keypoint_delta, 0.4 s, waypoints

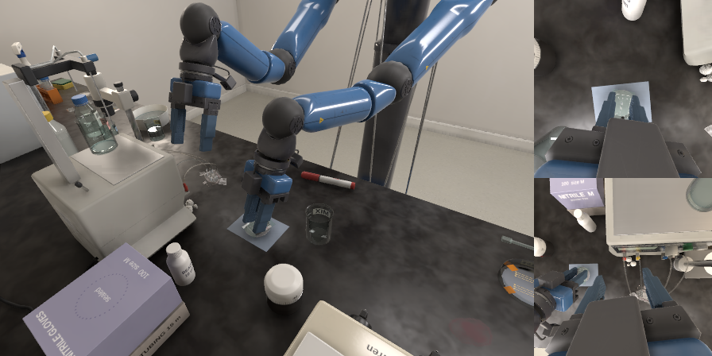R -180 291 524, -21 90 -38, -87 0 49, 68. L -57 434 423, -31 92 -23, -60 0 80, 27. Camera 461, -4 60 80, 100 7 0

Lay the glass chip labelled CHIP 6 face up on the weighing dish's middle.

R500500500500500500500500500 L500499501494501507506501491
